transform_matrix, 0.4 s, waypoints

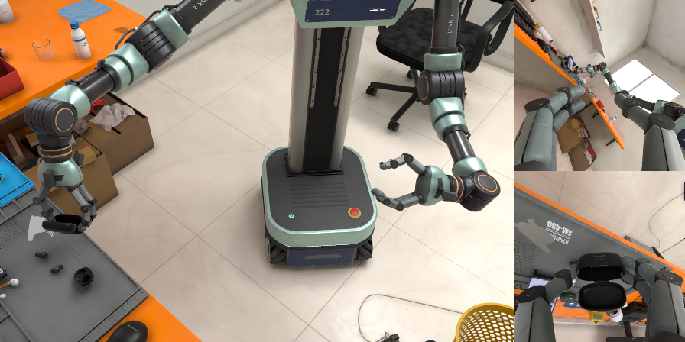R 557 -675 77, 39 -6 -92, 22 98 2, 60, tips 0 -38 145, 12 39 146, -12 39 146. L 531 14 129, 0 -97 24, -58 20 79, 42, tips 0 30 145, 12 -29 147, -12 -29 146. Camera 1180 -288 885, -68 3 -74, 5 100 -1
right matrix: -0.897 0.216 0.386 0.557 0.207 0.976 -0.064 -0.675 -0.391 0.022 -0.920 0.077; gripper: 0.060; thumb: 0.000 -0.038 0.145; index: 0.012 0.039 0.146; middle: -0.012 0.039 0.146
left matrix: 0.811 -0.585 -0.002 0.531 0.140 0.198 -0.970 0.014 0.568 0.787 0.242 0.129; gripper: 0.042; thumb: 0.000 0.030 0.145; index: 0.012 -0.029 0.147; middle: -0.012 -0.029 0.146

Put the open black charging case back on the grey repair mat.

right matrix: -0.893 0.206 0.400 0.570 0.186 0.979 -0.089 -0.688 -0.409 -0.006 -0.912 0.038; gripper: 0.046; thumb: 0.000 -0.023 0.143; index: 0.012 0.025 0.145; middle: -0.012 0.026 0.145
left gripper: 0.043
